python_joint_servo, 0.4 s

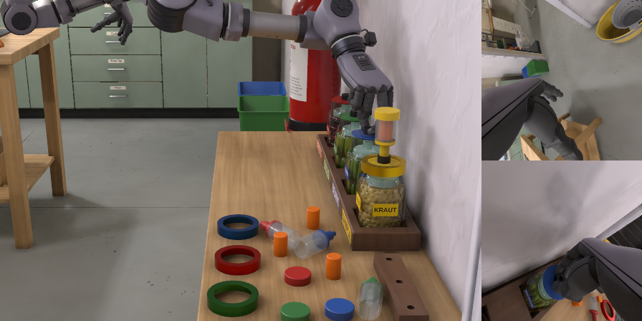R joints 15 44 60 6 -72 75, 410 -744 154, -3 -1 -100, 4 -100 1, 13, tips 15 33 124, 22 60 125, 5 62 125, -12 43 55, -28 41 50. L joints -16 15 124 -20 -101 -1, 274 436 180, -48 48 -73, -88 -29 39, 96, tips 15 12 123, 26 -105 124, 5 -106 125, -16 -106 122, -40 -102 103. Torso joints 738. Base. Camera -376 -1706 507, 44 84 -33, 88 -47 0
right.servo_j([0.260, 0.776, 1.049, 0.109, -1.257, 1.310])
right.gripper.move(0.013)
right.move_thumb(0.015, 0.033, 0.124)
right.move_index(0.022, 0.060, 0.125)
right.move_middle(0.005, 0.062, 0.125)
right.move_ring(-0.012, 0.043, 0.055)
right.move_little(-0.028, 0.041, 0.050)
left.servo_j([-0.277, 0.265, 2.172, -0.352, -1.768, -0.019])
left.gripper.move(0.096)
left.move_thumb(0.015, 0.012, 0.123)
left.move_index(0.026, -0.105, 0.124)
left.move_middle(0.005, -0.106, 0.125)
left.move_ring(-0.016, -0.106, 0.122)
left.move_little(-0.040, -0.102, 0.103)
torso.move(0.738)
base.move(0.000, 0.000, 0.000)

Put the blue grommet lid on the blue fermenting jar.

right.servo_j([0.266, 0.765, 1.028, 0.095, -1.240, 1.311])
right.gripper.move(0.014)
right.move_index(0.022, 0.061, 0.125)
right.move_middle(0.005, 0.063, 0.125)
right.move_ring(-0.012, 0.044, 0.055)
left.servo_j([-0.277, 0.266, 2.172, -0.351, -1.768, -0.018])
